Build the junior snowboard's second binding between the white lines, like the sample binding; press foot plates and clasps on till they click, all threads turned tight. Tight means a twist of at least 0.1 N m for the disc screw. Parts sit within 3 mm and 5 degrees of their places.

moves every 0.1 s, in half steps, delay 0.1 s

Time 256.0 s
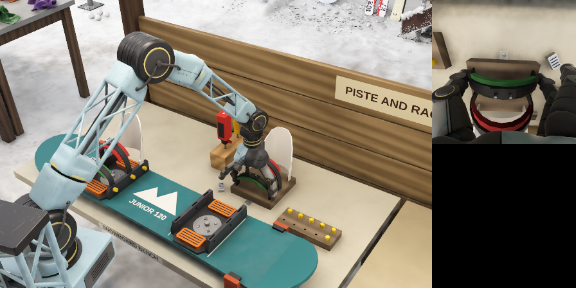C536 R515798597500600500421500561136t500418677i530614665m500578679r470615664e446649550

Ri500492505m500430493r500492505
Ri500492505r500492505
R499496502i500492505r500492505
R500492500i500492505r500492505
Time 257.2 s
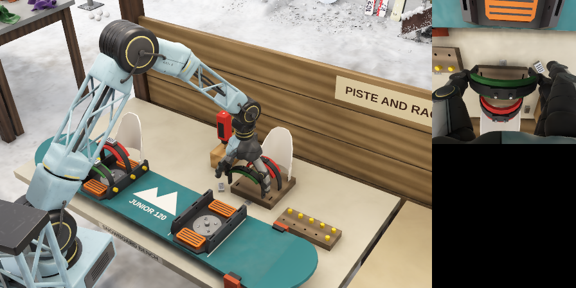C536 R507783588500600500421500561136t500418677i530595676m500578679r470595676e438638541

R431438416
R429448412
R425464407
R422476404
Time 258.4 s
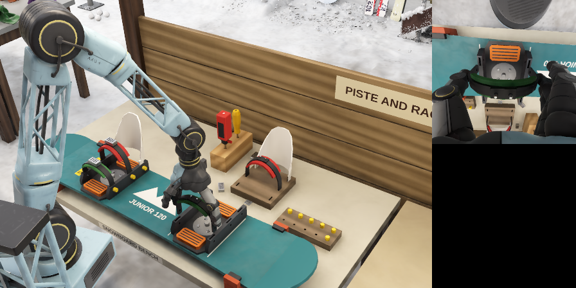C536 R467772538500600500421500561136t500418677i530595676m500578679r470595676e406610507

R498508496498500499500
R498504499
hold
R500500500
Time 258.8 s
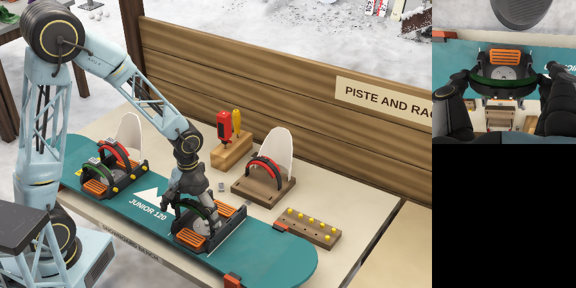C536 R466773537501600500421501561136t500418677i530595676m500578679r470595676e406611507

hold
hold
R498502499
R496506499
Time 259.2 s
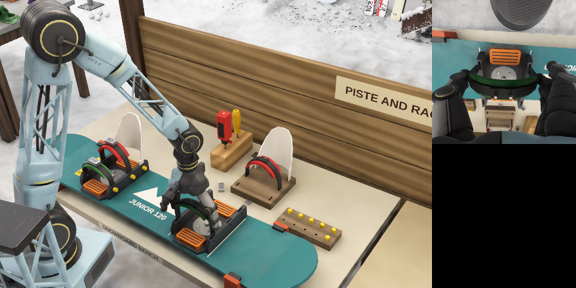C536 R466773537501600499421501561136t500418677i530595676m500578679r470595676e406611507

R496510499
R497510500
R499510502
R499508502
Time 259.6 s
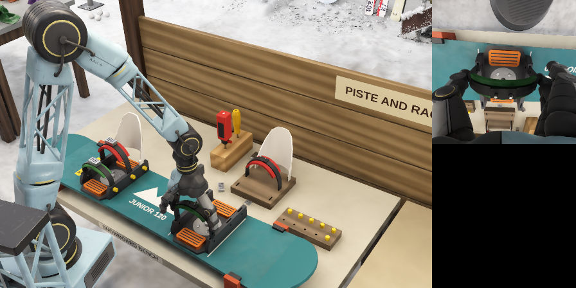C536 R466775537501600499421501561136t500418677i530595676m500578679r470595676e407611508

R500506500
R500504500
hold
hold
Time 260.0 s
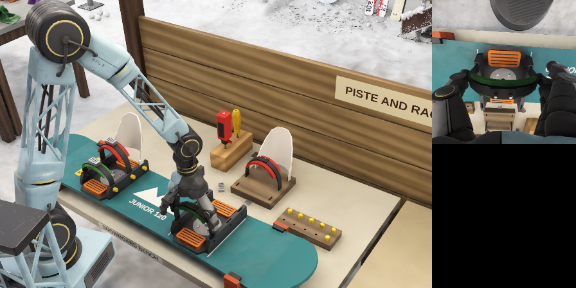C536 R466777537501600499421501561136t500418677i530595676m500578679r470595676e408612509

hold
R500506500
R500516500
R500524500
R500526500
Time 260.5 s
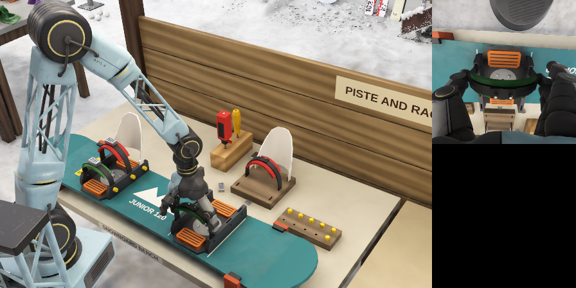C536 R466778537501600499421501561136t500418677i530595676m500578679r470595676e409612509

R500522500
R500512500
R500504500
Rt500545502m500429493
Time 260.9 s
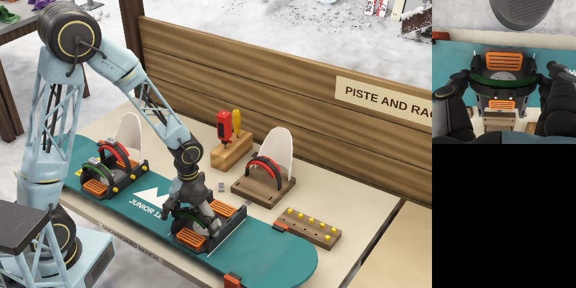C536 R466782537500600499421501561136t500418677i530595676m500578679r470595676e413614512

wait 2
Rt500523504m500463503
Rt500501500m500500501
Rt500499500m500501500
hold
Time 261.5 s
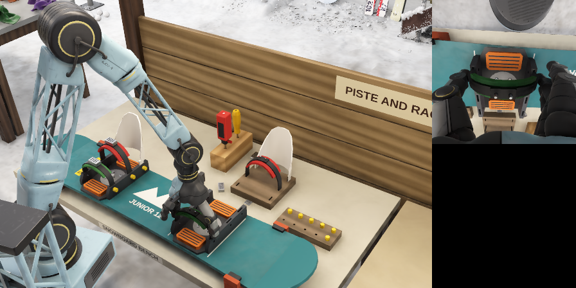C536 R466783537501600499421501561138t500418676i530595676m500579679r470595676e413614512

Rt500499500m500499500
Rm500500501
Rt500496501i500502499m500504501r500502499
Rt500492500i500515492m500509500r500515492
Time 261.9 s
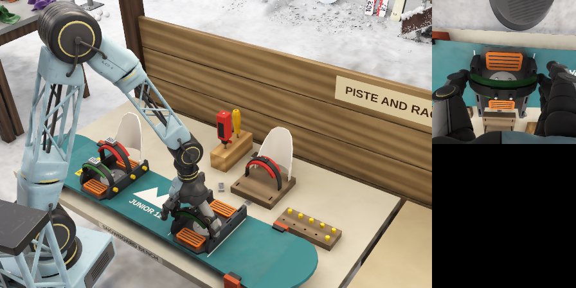C536 R466783537501600500421501561142t500415676i530595676m500581678r470595676e413614512

Rt500492500i500522487m500509500r500520489
Ri500522485m500505499r500517490
Rt500499500i500515489r500515490
Ri500510492r500512491
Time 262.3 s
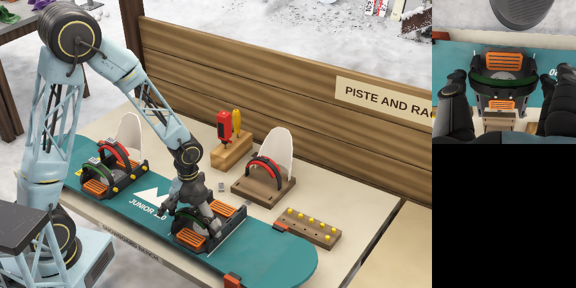C536 R466783537501600499421501561152t500407676i530614666m500591678r470612667e413614512

R500498500i500506495
R500492500m500501500r500504496
R500478500i500502498r500502498
R500462500
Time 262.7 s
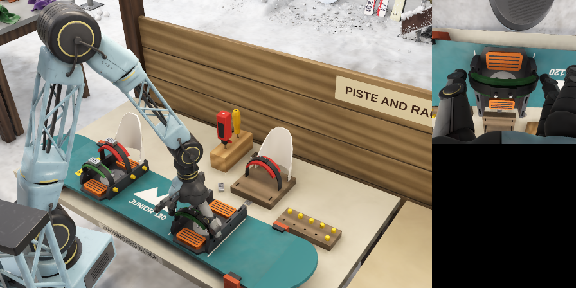C536 R466782537501600499421501561152t500407676i530623658m500590678r470623658e413614512

R500448500r500504496
R500440500
R500442500
R500452500r500505496
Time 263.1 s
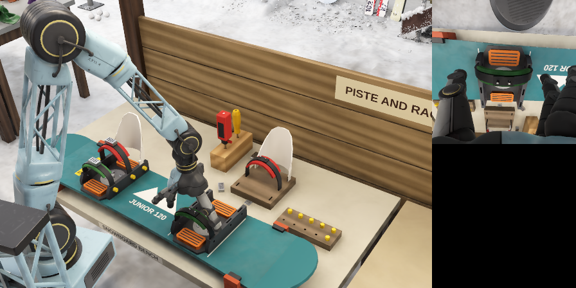C536 R466772537501600500421501561152t500407676i530624657m500591678r470622660e405610506

R500468500
R500482500r500503497
hold
hold
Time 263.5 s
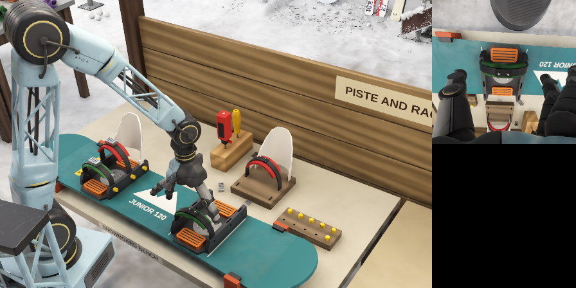C536 R466765537501600500421501561152t500407676i530624657m500591678r470625656e399608502

hold
R508502509m500499500
R517504518t500501500
R530510536
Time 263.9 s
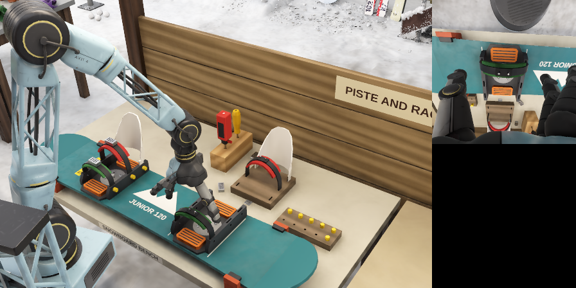C536 R466765538501600500421501561152t500407676i530624657m500591678r470625656e400608502

R542516553
R560520572e555526563
R571524585
R577524593
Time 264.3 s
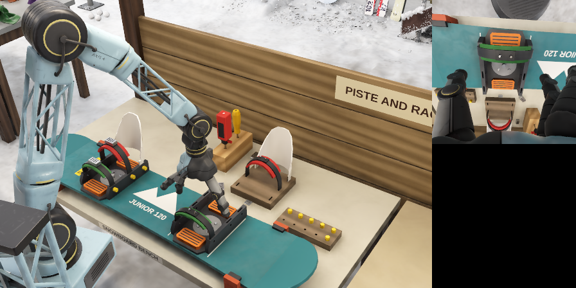C536 R474768548500600499421501561152t500409676i530624657m500590678r470625656e408612511

R579526594
R581526595
R579526597
R579526597
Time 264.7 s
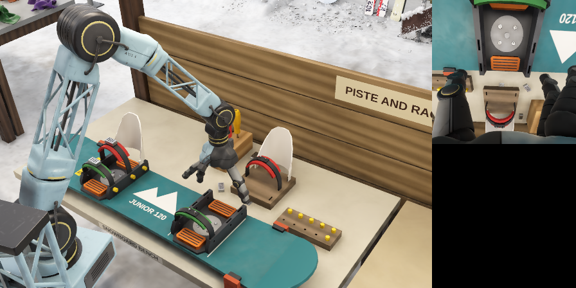C536 R490773567500600499421501561152t500409676i530624657m500590678r470625656e422621525

R581526595
R581526595e555564563
R581526595e552568563
R576528592e552570558
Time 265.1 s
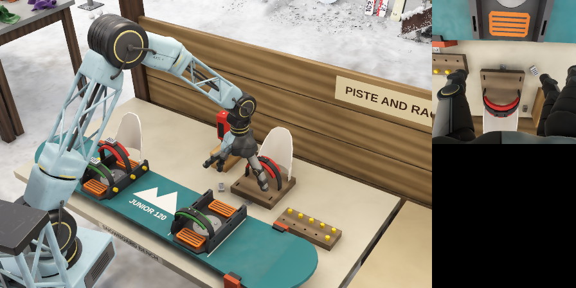C536 R506778587500600499421500561152t500409676i530624657m500590678r470625656e434633539

R572530584e549570551
R560530567503500500500e541564542
R544528551e531552532
R528524532e521536519
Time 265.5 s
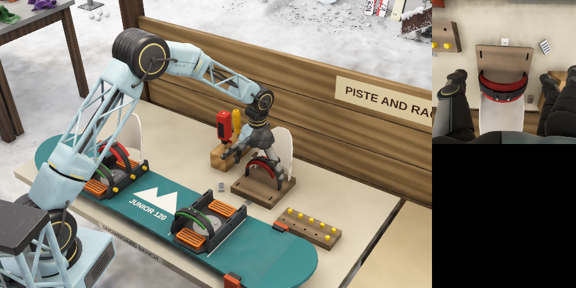C536 R520784604499600499421500561152t500409676i530624657m500590678r470625656e444648550

R517518518
R506510505
R502506501
hold
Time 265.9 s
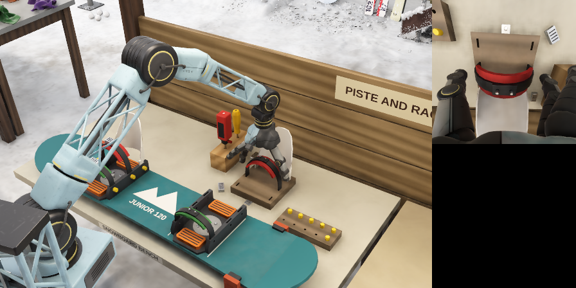C536 R524788609499600500421500561152t500409676i530624657m500590678r470625656e447654553

hold
hold
hold
R498506499
R498516499
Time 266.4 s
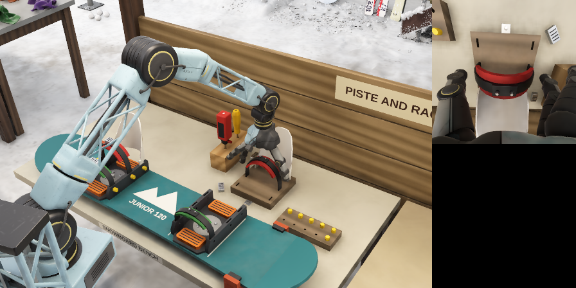C536 R524788609500600500421500561152t500409676i530624657m500590678r470625656e447654553

R498528499
R499534502
R499536502
R499532502
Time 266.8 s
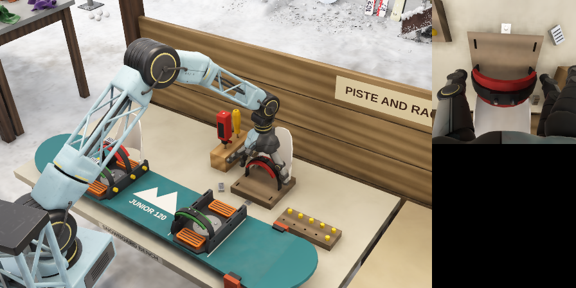C536 R524793609500600500421500561152t500409676i530624657m500590678r470625656e449656554

R500524500
R500514500
hold
hold
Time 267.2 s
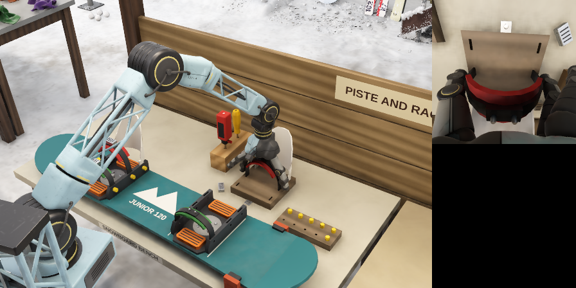C536 R524798609500600500421500561152t500408676i530624657m500590678r470625656e450659555

Rt500501500m500498500
Rt500505500m500495500
hold
Rm500496500
Rt500503500m500496500
Rt500503500m500496500
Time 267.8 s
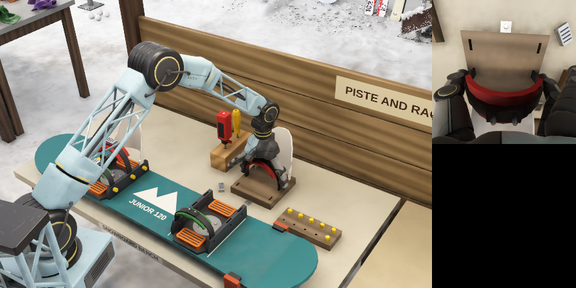C536 R524798609500600500421500561146t500414676i530624657m500583679r470625656e450659555

Rt500503500m500496500
Rt500503499m500496499
Rt500505502i500499501m500489503r500499501
Rt500522505i500495504m500463504r500493506
Rt500539505i500493506m500438499
Rt500545504i500492506m500431495r500493506
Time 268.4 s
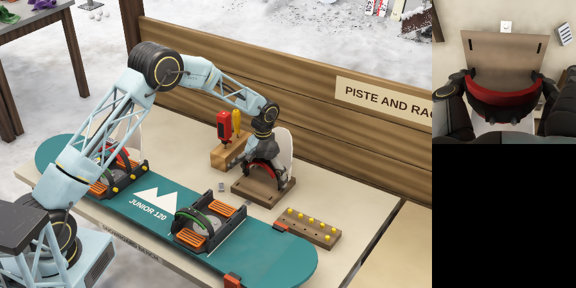C536 R524798609500600500421500561139t500416676i530623658m500579679r470624658e450659555

Rt500546502i500492506m500430493r500492506
Ri500492506r500492506
Ri500492505r500492506
Ri500492505r500492505
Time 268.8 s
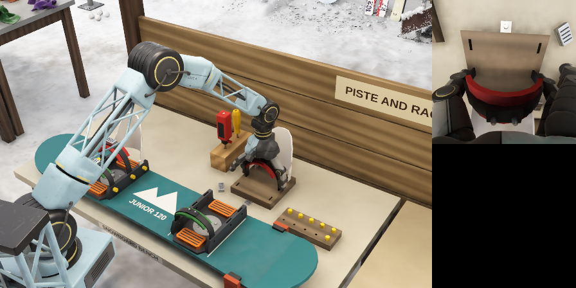C536 R524798609500600500421500561136t500419677i530613666m500579679r470613666e450659555

Ri500492505r500492505
Ri500492505r500492505
R500496500i500492504r500492504
R500490500i500492504r500494503
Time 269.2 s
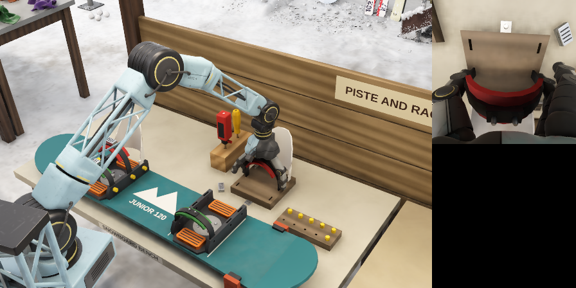C536 R524798609500600500421500561136t500419677i530603672m500579679r470604672e450659555

R498482499i500493504r500496502
R496472495i500495503r500495502
R485462483
R473454469
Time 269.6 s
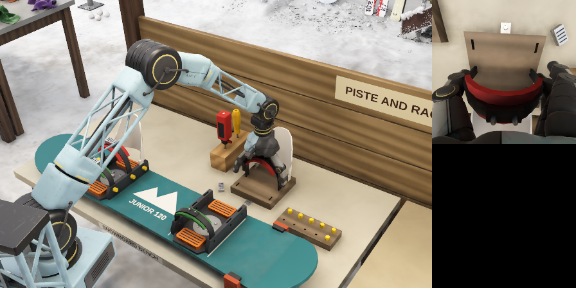C536 R524794609500600500421500561136t500418676i530596676m500578679r470597675e449657554

R456446449
R446444433
R433442420
R426442412
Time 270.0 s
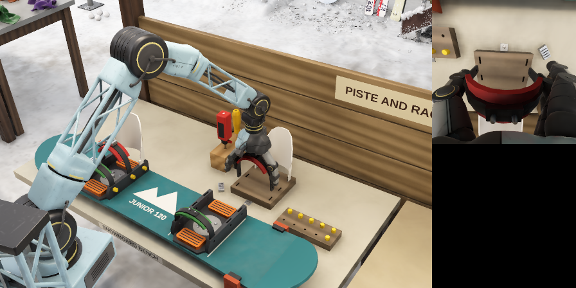C536 R515784597500600500421500561136t500419677i530595676m500578679r470595676e443645547

R421444409e433420440
R421448406
R419456405
R419464402
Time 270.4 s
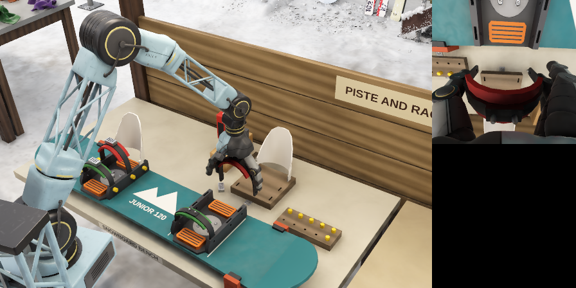C536 R499773579501600501421500561136t500419677i530595676m500578679r470595676e429628534

R421478406
R428492414498500503500
R441504429
R458510447
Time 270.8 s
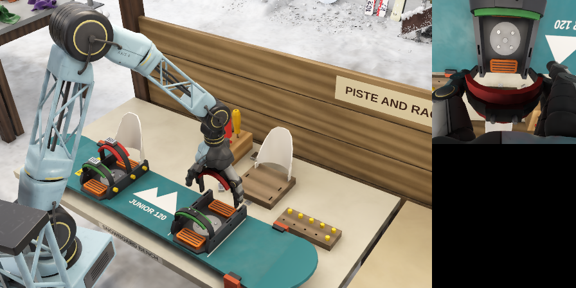C536 R484770560500600500421500561136t500419677i530595676m500578679r470595676e417617520

R473512466
R487512485
R496510495
R498508499
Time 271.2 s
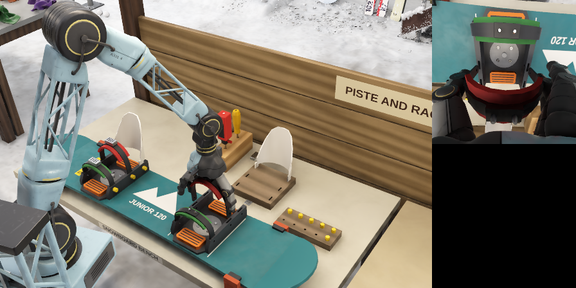C536 R479772554500600500421500561136t500419677i530595676m500578679r470595676e415615516

hold
hold
hold
R500502500497500500500
R500508500
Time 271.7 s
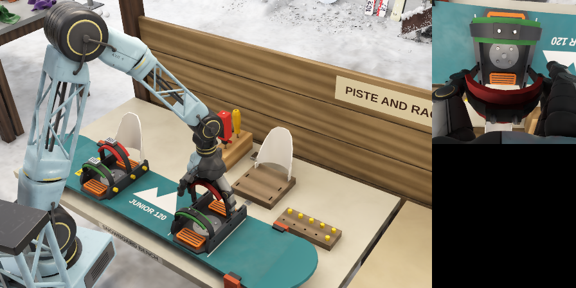C536 R479773554499600500421500561136t500419677i530595676m500578679r470595676e415616517

R502512501496500502500
R500514500
R500514500499500502500
R500512500
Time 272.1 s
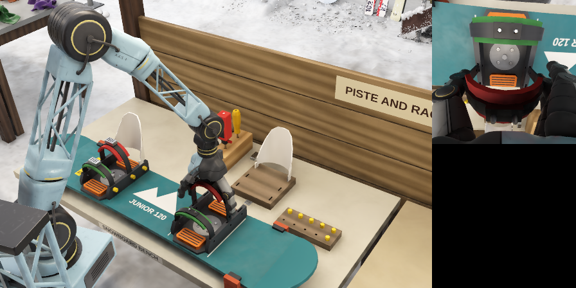C536 R479775554498600497421500561136t500419677i530595676m500578679r470595676e417617519

R500512500
R499508502
hold
hold
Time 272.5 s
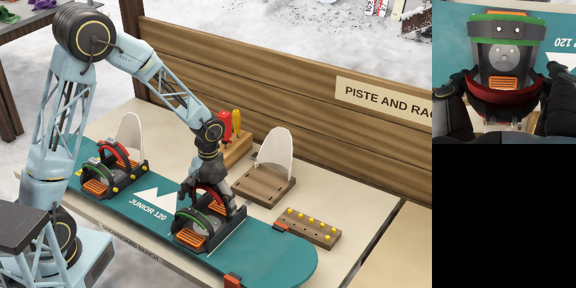C536 R479778554498600497421500561136t500419677i530595676m500578679r470595676e419618520

hold
R500508500
R500516500
R500524500
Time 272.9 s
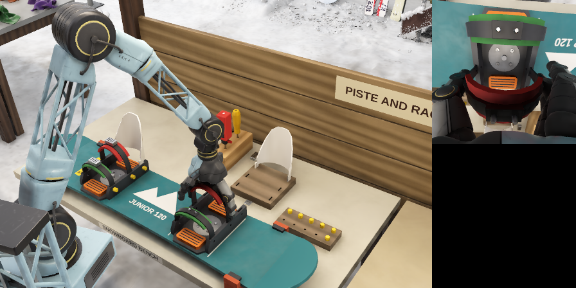C536 R479778554498600497421500561136t500419677i530595676m500578679r470595676e419618521

R501526498
R500520500
R500512500
hold
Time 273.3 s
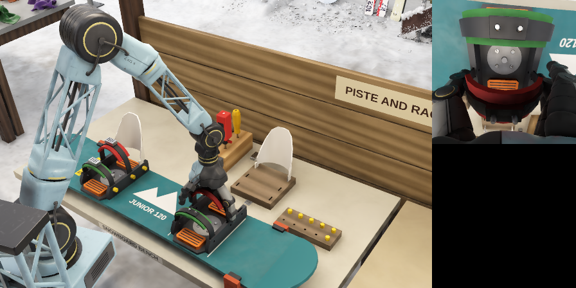C536 R479782554498600497421500561136t500419677i530595676m500578679r470595676e422620523

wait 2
Rt500522504m500464503
Rt500499500m500500501
Rm500501500
Rt500499500
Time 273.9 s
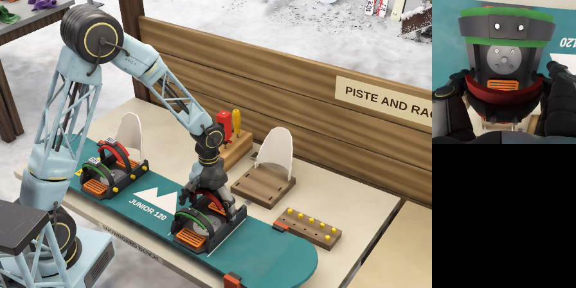C536 R479783554498600498421500561138t500418676i530595676m500579678r470595676e422620523

Rm500499500
Rt500500501m500500501
Rt500496501i500502499m500504501r500502499
Rt500491500i500515492m500509500r500515492
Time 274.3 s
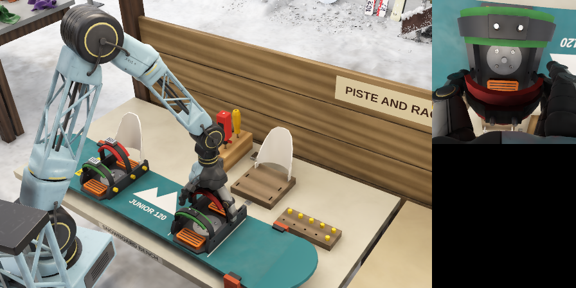C536 R479783554498600497421500561143t500416676i530595676m500582678r470595676e422620523

Ri500519489r500520489
Ri500519488r500520488
Rt500498500i500516489r500516489
Ri500512491r500511491
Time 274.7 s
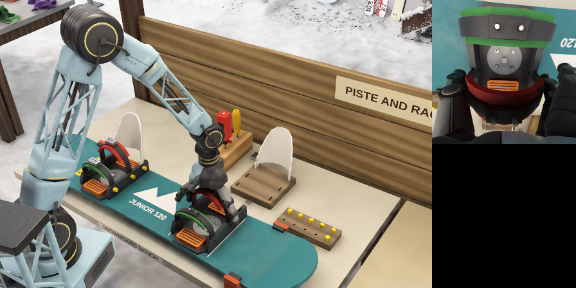C536 R479783554498600497421500561152t500406675i530612667m500590678r470613666e422620523

R500498500t500501501i500508493
R499494502t500504501
R496480502i500503497r500502498
R497464500t500504501
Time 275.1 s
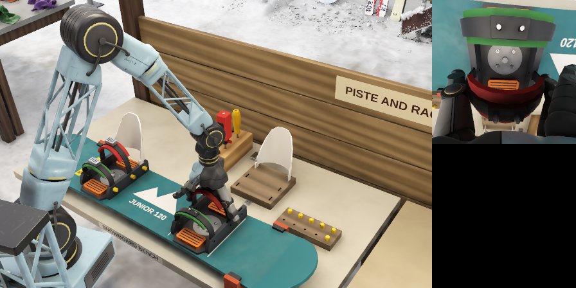C536 R479782554498600497421500561152t500406676i530620661m500590678r470624658e422620522

R500446500i500505496
R500434500t500499500i500505496
R502424501t500499500
R502422501i500501499
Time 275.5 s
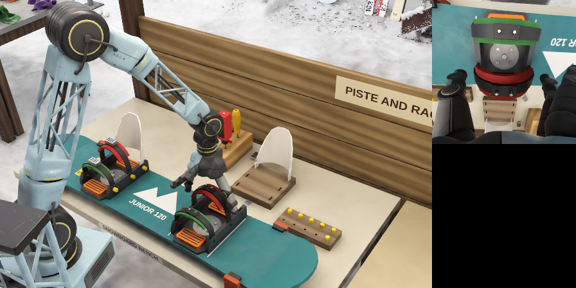C536 R479771554498600497421500561152t500407676i530624658m500590678r470624657e416616518

R502432501i500501499
R500450500
R500468500
R500484500
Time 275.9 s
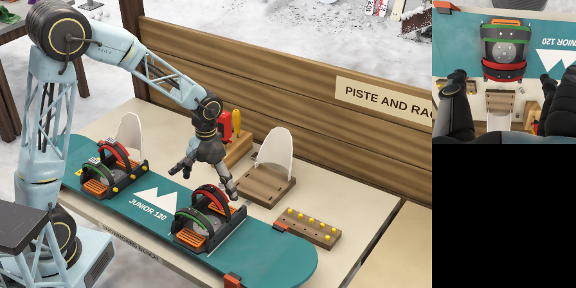C536 R479758554498600497421500561152t500407676i530623658m500590678r470624657e408612511

R502494501
hold
R500500500
hold
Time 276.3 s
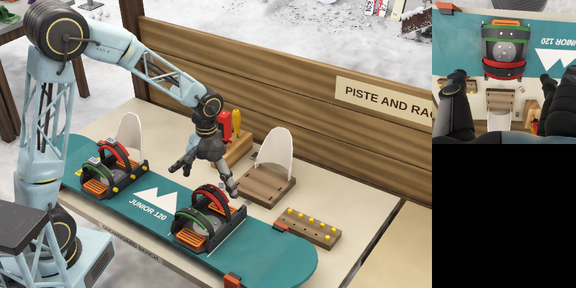C536 R479757554498600497421500561152t500407676i530623658m500590678r470624657e407611510

hold
Ri500500499r500499501
Ri500492506r500491508
Ri500485511r500479515
Ri500479514r500471519
Ri500484509r500475514
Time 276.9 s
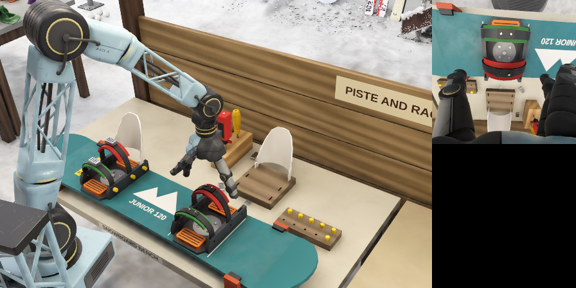C536 R479757554498600497421500561152t500407676i530612667m500590678r470617664e407611510

Ri500491504r500484508
Ri500499499r500492503
hold
hold
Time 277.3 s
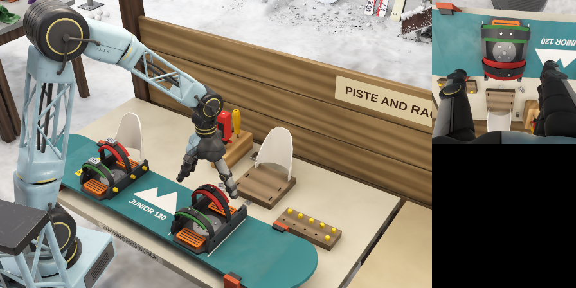C536 R479757554498600497421500561152t500407676i530590680m500590678r470592678e407611510

R501500508500504500500t500504500i500497498m500497500r500496500
R502500520500510500500t500507500i500494498m500493500r500493500
R505500539500516500500t500510500i500490498m500490500r500491500e504508528
R507502556500524500500t500510500i500493498m500490500r500490500e507512536
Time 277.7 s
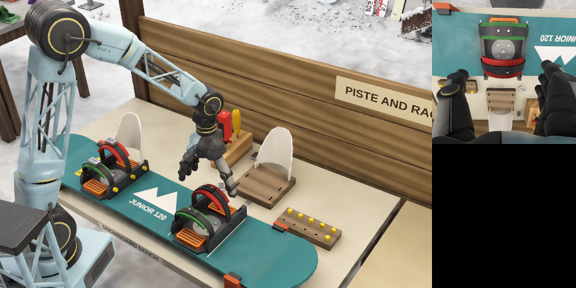C536 R479757557498600497424500565150t500412677i530584680m500585679r470585678e407612511

R508506575501530498500t500509500i500493499m500490500r500490500
R509512583501536498500t500508499i500492499m500489499r500489499
R511522584501536498500t500507499i500490499m500489499r500489499
R510534581501534498500t500506499i500490499m500490499r500489499
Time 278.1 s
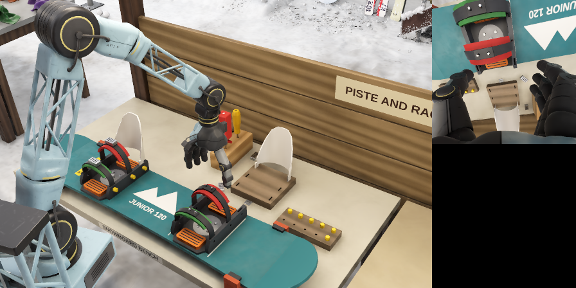C536 R481758572498600498440500580125t500423676i530574678m500571678r470572678e410615520

R511548574501532498500t500507500i500489500m500490500r500490500
R510558569501530498500t500507499i500489500m500489500r500489500
R510566566501528498500t500508500i500488501m500488501r500489501
R507568566502528497500t500509500i500488500m500488500r500488500
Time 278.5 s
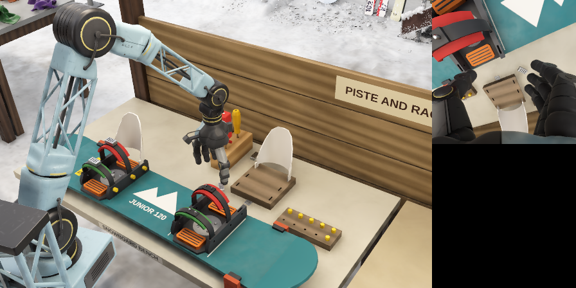C536 R483769587498600499459501591105t500430676i530561678m500559678r470559678e415622533

R507568566502528497500t500510500i500488500m500488500r500488500
R505568565502528497500t500510500i500489500m500488500r500488500
R508568565501526498500t500510500i500489500m500488500r500488500
R508568562501524498500t500510500i500489500m500495500r500495500
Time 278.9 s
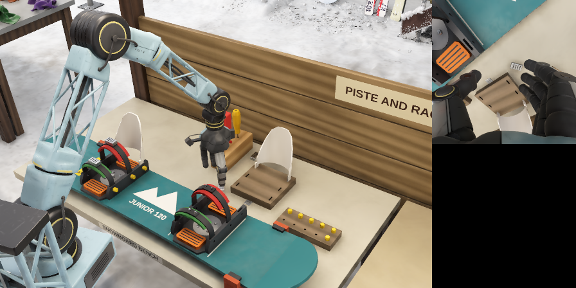C536 R484783600499600499479501598082t500440676i530547678m500545678r470545678e420631547

R506562551501522498500t500510500i500495500m500495500r500495500
R505554539501518498500t500510500i500495500m500497500r500497500
R503540525501512498500t500511500e503530535
R503528515501506498500t500503500
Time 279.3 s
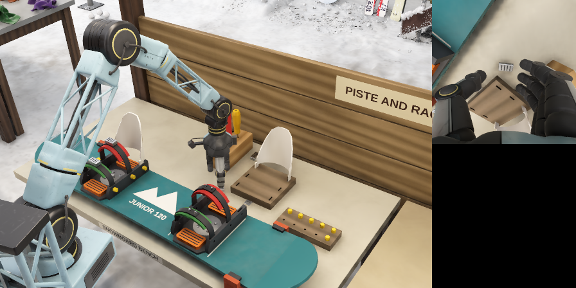C536 R486795610499600499493501600065t500451676i530540678m500539678r470539678e424642559

R499514507t500515498i500491499m500491499r500491499
R499508502t500502500i500499500m500499500r500499500
Rt500504500
hold
